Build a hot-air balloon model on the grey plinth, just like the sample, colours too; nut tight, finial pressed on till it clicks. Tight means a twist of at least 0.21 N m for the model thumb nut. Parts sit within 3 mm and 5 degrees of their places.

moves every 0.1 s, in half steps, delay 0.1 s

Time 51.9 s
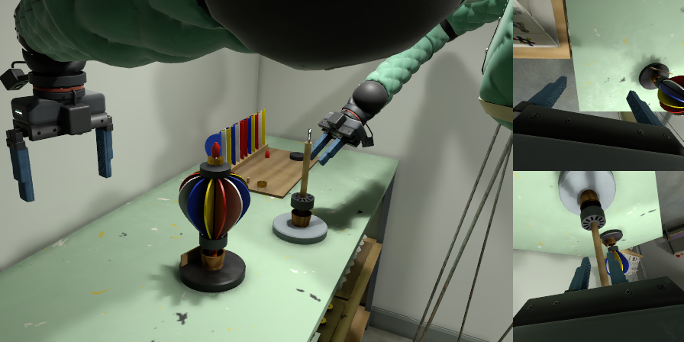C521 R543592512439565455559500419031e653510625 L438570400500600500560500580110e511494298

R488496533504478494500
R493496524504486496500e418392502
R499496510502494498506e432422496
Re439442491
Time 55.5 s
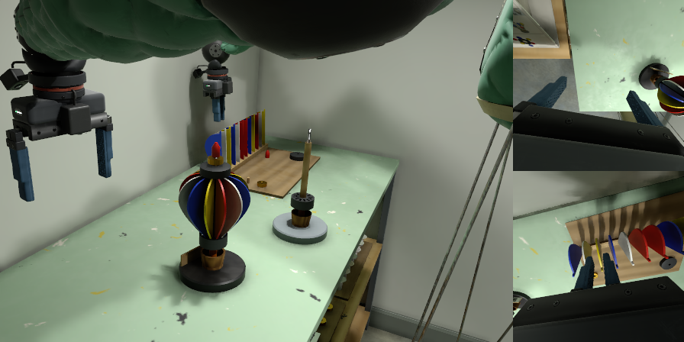C521 R477597603507600498539499592018e585479602 L438570400501600500560500580110e511493298

hold
hold
R504514500
R506532500
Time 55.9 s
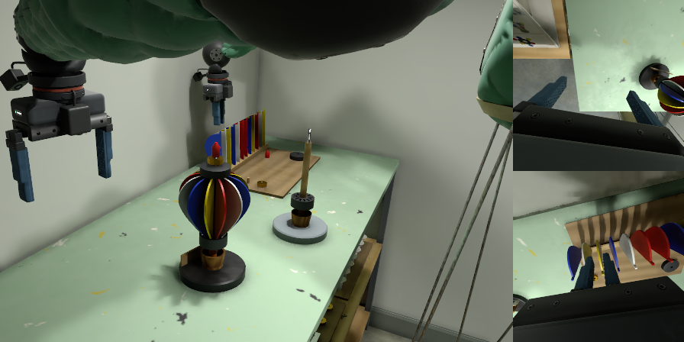C521 R477598603506600498539499592018e585480602 L438570400501600500560500580110e511493298

R506544498
R506540500
R506538498
R506530498
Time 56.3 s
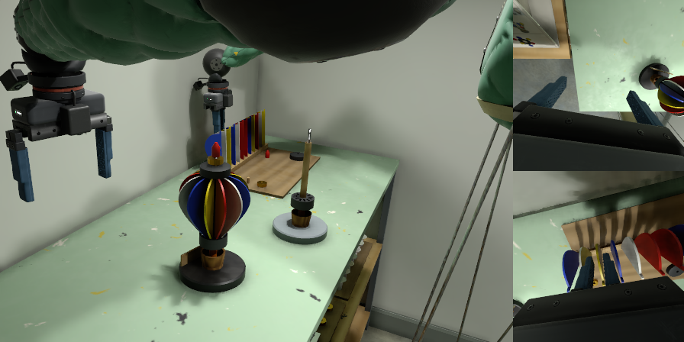C521 R477607603506600498539500592018e584486600 L438570400501600500560500580110e511493298

R506518498
R504506500
hold
R502496500500500500482
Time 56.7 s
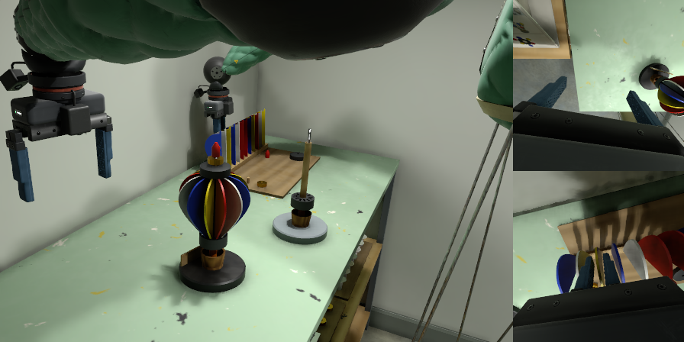C521 R478611603506600498539499592018e583489599 L438570400501600500560500580110e511493298

hold
hold
hold
hold
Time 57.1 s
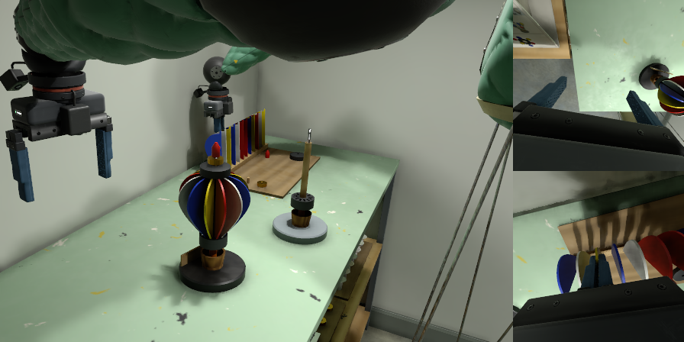C521 R477611603506600498539499592004e583489599 L438570400501600500560500580110e511493298

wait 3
R504496500
hold
hold
R504484502
R504470502
R502460502
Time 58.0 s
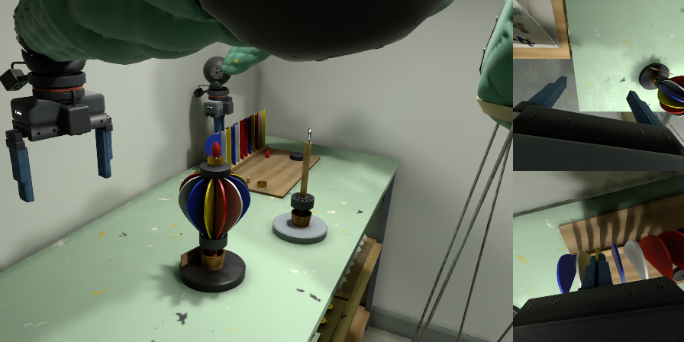C521 R477610603506600498539499592003e584487600 L438570400501600500560500580110e511493298

R502456500e487488491
R508448496e492478496
R520440491500504500500e500468506
R549446473500512500500e529474526
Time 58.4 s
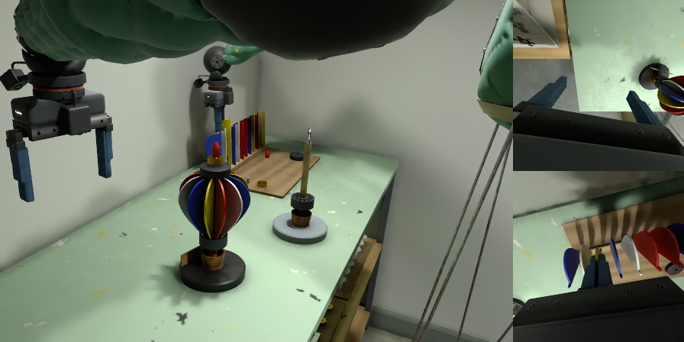C521 R478601602506600498539499592003e586479603 L438570400501600500560500580110e511493298

R572448454500520502500e552476541
R587454435500528502500
R588456421500536502500
R583466409500546500500
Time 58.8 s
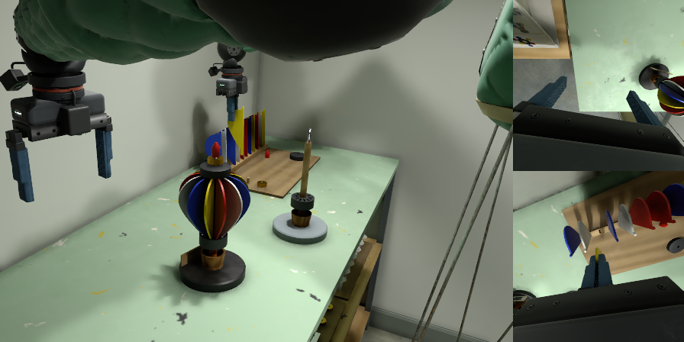C521 R490592594505600498551499586003e597471611 L438570400501600500560500580110e511493298

R577474400500552500500e514464507
R572480392500554500500e504462500
R568480390502554502500e508486504
R570482392502552502500e515514509
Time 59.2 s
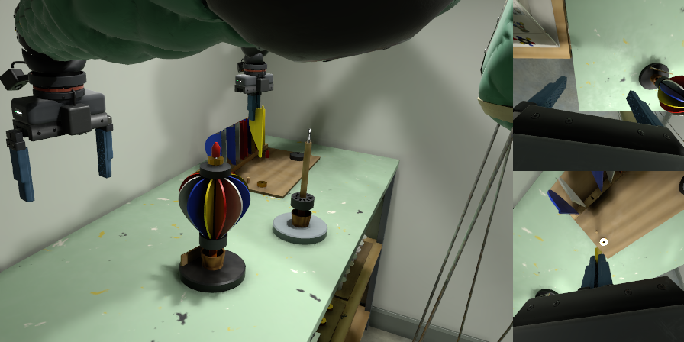C521 R505586574503600498577500564003e603461615 L438570400501600500560500580110e511493298

R572482394500548500500e504514504
R573482398500542500500e490496495
R575482396502540500500e483490491
R573480398502536500500e479494487
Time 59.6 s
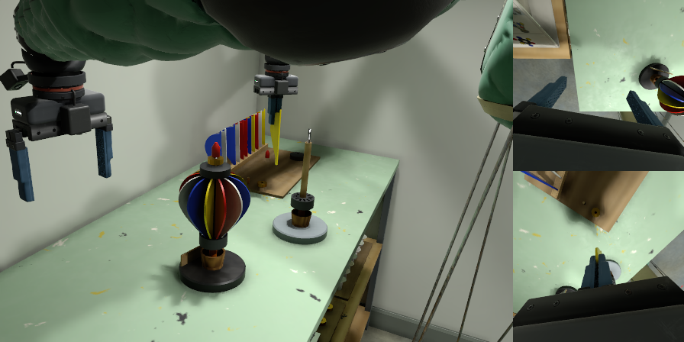C521 R520583552501600499594500534003e606459616 L438570400501600500560500580110e511493298

R569482402500532500500e477498487
R552494421500522500500
R535508444500514500500
R522526461
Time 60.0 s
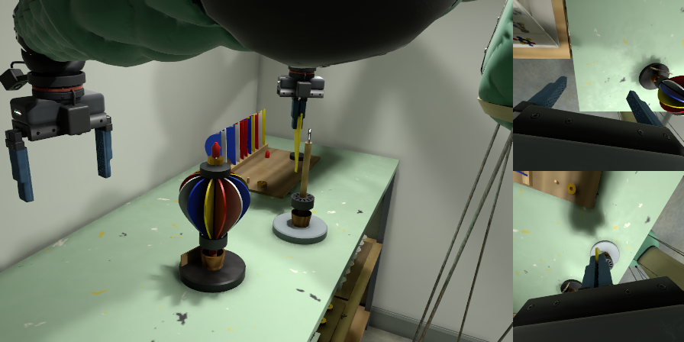C521 R533580533500600500599500512003e603458614 L438570400500600500560500580110e511493298

R510532471
R505526482
R503512490
hold
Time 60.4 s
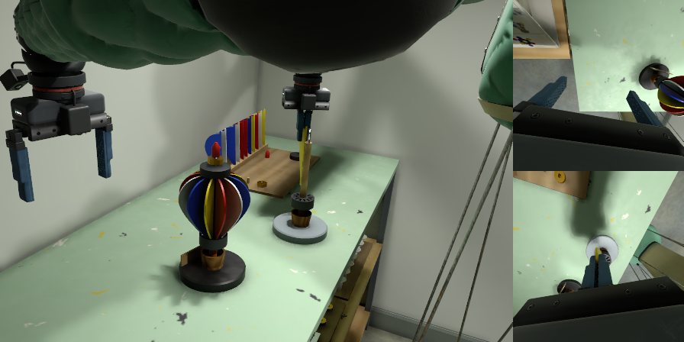C521 R535586526501600500600499509003e599463612 L438570400501600500560500580110e511494298

R504498500
hold
hold
hold
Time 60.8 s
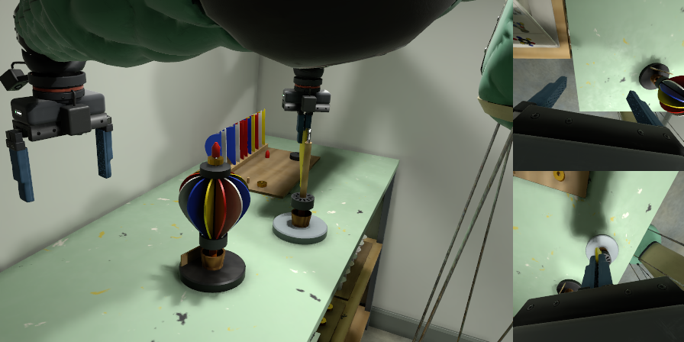C521 R535586526501600500600499509003e599463612 L438570400500600500560500580110e511494298

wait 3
R504498500
hold
hold
R502498498
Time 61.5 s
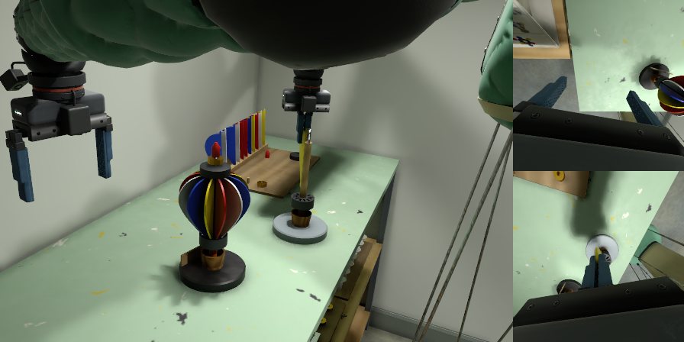C521 R535586526501600500600499509003e599463612 L438570400500600500560500580110e511494298

R504500494
R504500492
R503500490
R503500490
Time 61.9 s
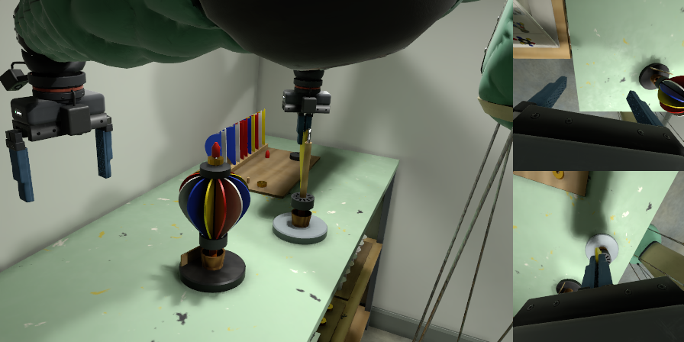C521 R535587524501600500600499509003e598464612 L438570400501600500560500580110e511494298

R503500490
R503500490
R503500490
R503500490
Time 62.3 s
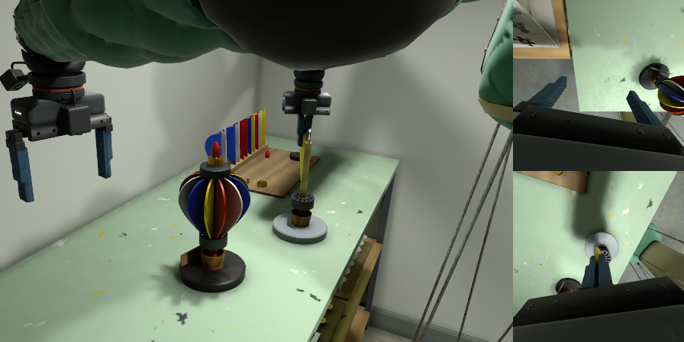C521 R535587522501600500600499509003e596465611 L438570400501600500560500580110e511494298

R504502492
R504504496
R504506498e488502493
R504506500500502500500e488502493
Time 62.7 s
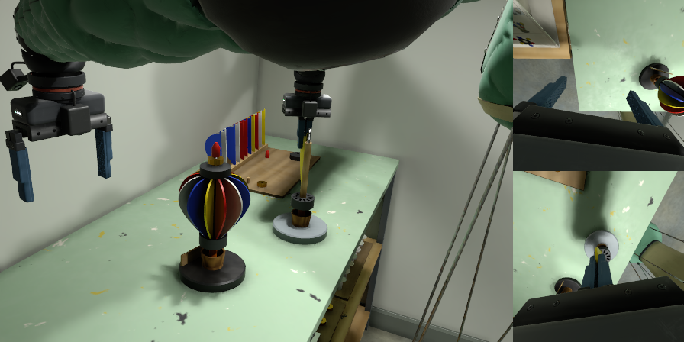C521 R535589521501600500600499509003e595466610 L438570400501600500560500580110e511494298

R504504500e490510493
R504502502
R504508500
R502506500
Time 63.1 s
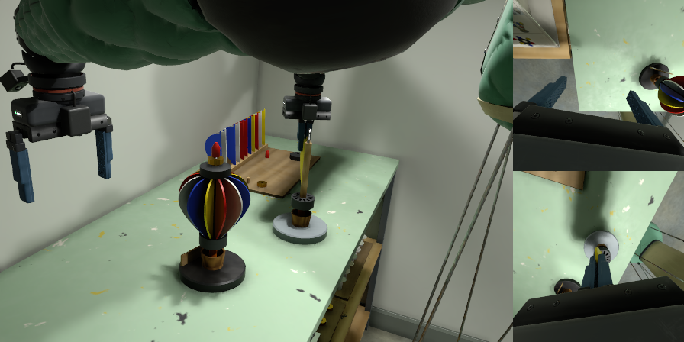C521 R535590521501600500600499509003e594466609 L438570400500600500560500580110e511494298

R504510500
R504508502
R504508502
R502506500
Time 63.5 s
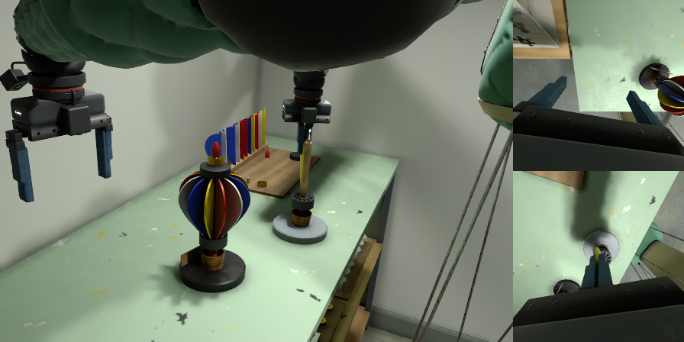C521 R536592521501600500600499509003e594468609 L438570400501600500560500580110e511494298

hold
hold
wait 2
R504498502500500500514
R504498502500500500509
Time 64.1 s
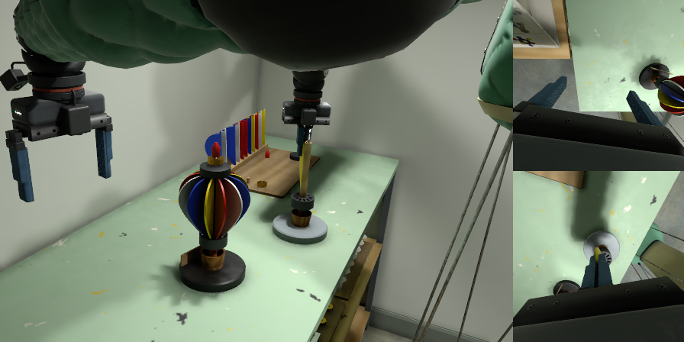C521 R535593521501600500600499509003e594469609 L438570400501600500560500580110e511494298

hold
hold
R502488500
R502470500
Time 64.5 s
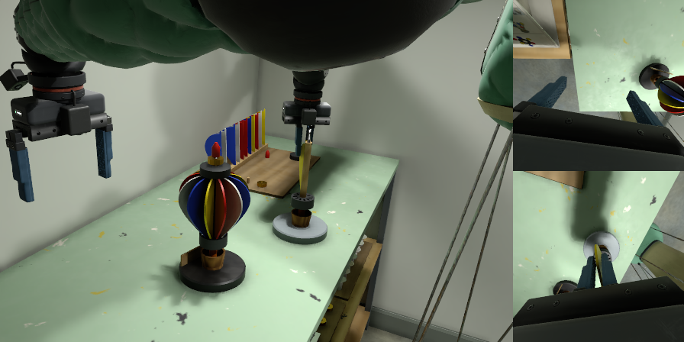C521 R536593521501600500600499509012e594469609 L438570400501600500560500580110e511494298

R502454500
R504444500e502464500
R499450510500492500500
R486460529500478500500
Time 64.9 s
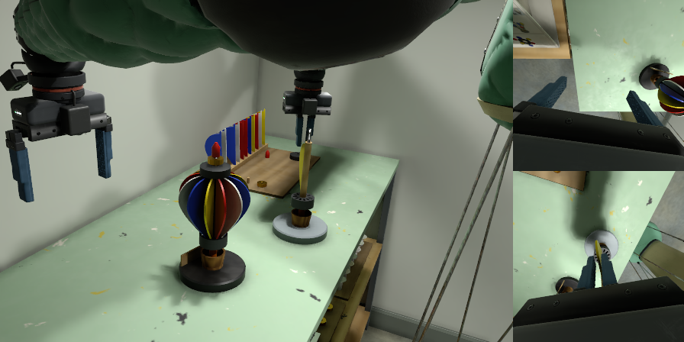C521 R535585521501600500600499509012e595463610 L438570400501600500560500580110e511494298

R467476556498462500505
R446486585496446500500
R435496602496438498503e512498507
R428500608496440498500e502506502
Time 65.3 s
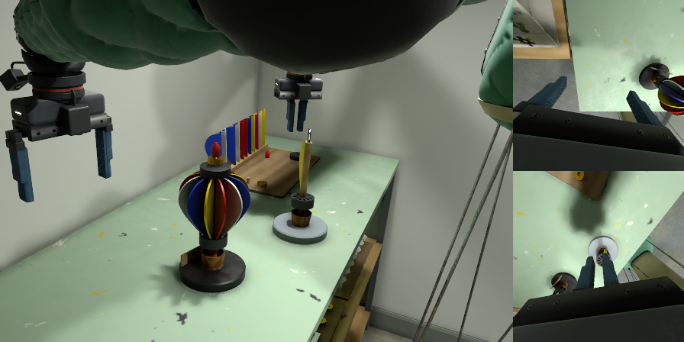C521 R528580531501600499594500533017e600458612 L438570400500600500560500580110e511494298

R423506602498448500500e494518498
R419512600498458500500e484532493
R417516597500466500500e477540489
R413520597500474500500e465548482
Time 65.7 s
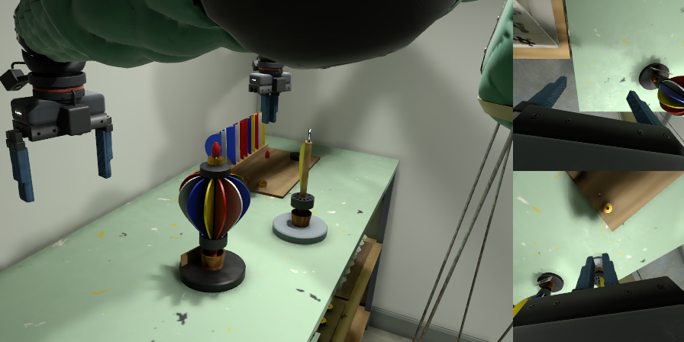C521 R509582556504600497573500568015e601461613 L438570400501600500560500580110e511494298

R415524593500478500500e461552478
R413526593500476500504e450554471
R415526595500474502500
R415528597500470500500
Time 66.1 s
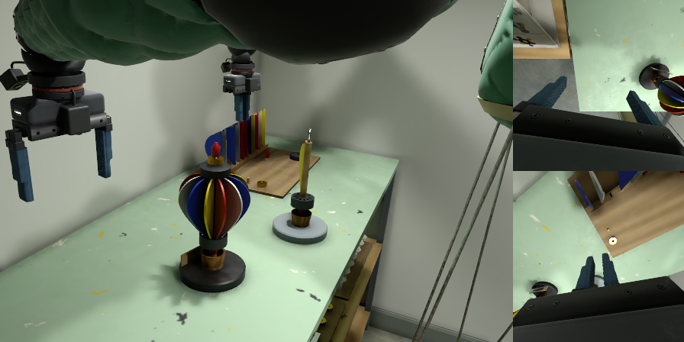C521 R493587573505600496562500578015e596468610 L438570400500600500560500580110e511493298

R425522592500470500500
R432520580500470500500
R453524561502476502500
R479536527502488502500
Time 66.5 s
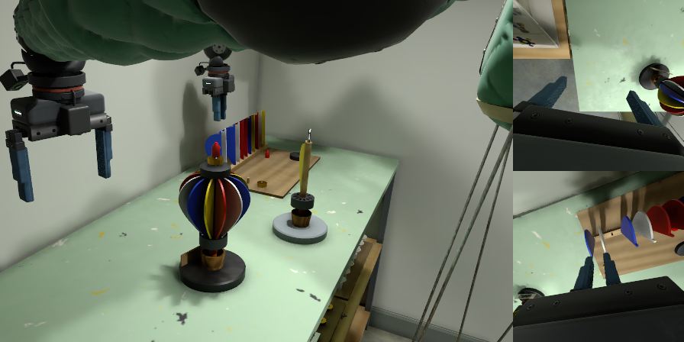C521 R476592592506600496544501590019e587480604 L438570400501600500560500580110e511493298

R498534508502496502503
hold
R504500500
R504498500500500500495
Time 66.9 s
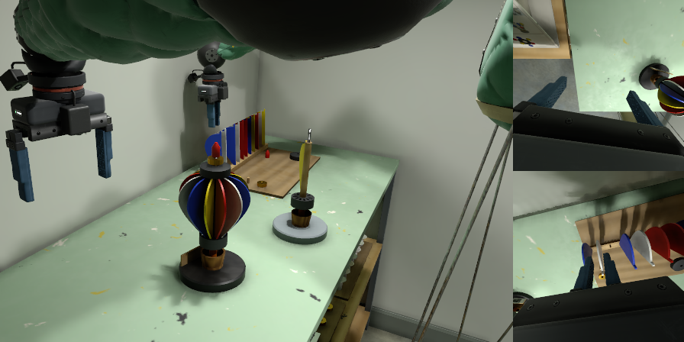C521 R473598596506600497539500592022e585485601 L438570400501600500560500580110e511493298

hold
hold
hold
hold
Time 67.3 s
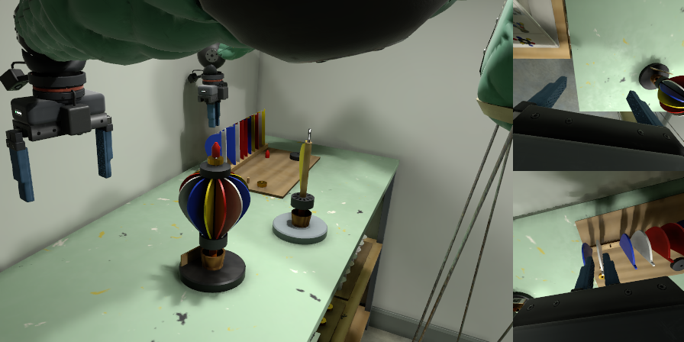C521 R473599596506600497539500592017e585485601 L438570400501600500560500580110e511493298

hold
hold
Re481506481
R504494500
hold
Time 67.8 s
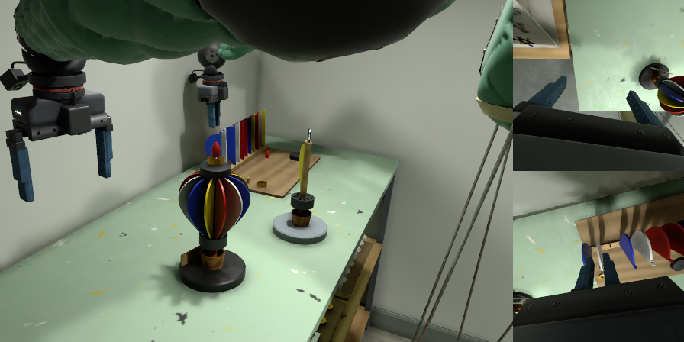C521 R473599596506600497539500592017e584485601 L438570400501600500560500580110e511493298

hold
hold
R506514500
R508530500
R508542498
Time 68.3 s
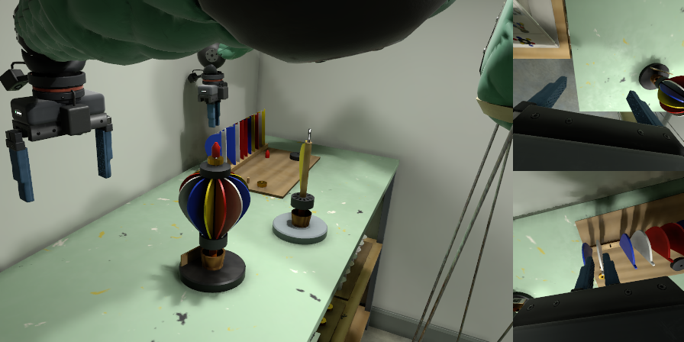C521 R473599596506600497539500592017e584484601 L438570400501600500560500580110e511493298

R506540500
R506540498
R504532500
R504520498
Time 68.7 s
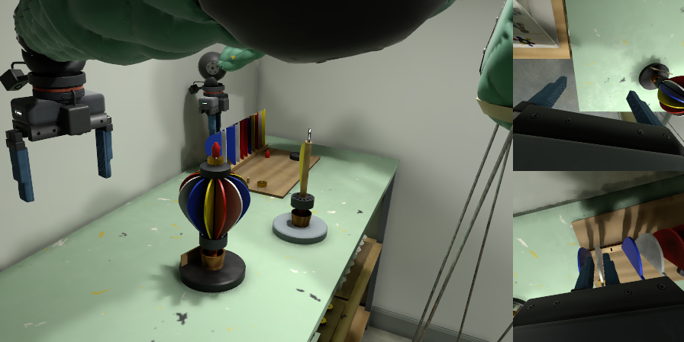C521 R474608595506600497539500592017e583491599 L438570400501600500560500580110e511493298

hold
hold
R504494502500500500483
hold
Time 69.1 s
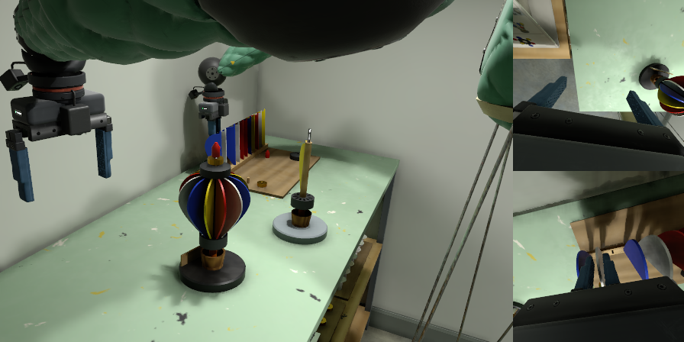C521 R474611595506600497539500592017e583493598 L438570400501600500560500580110e511493298

hold
hold
hold
hold
R504484500
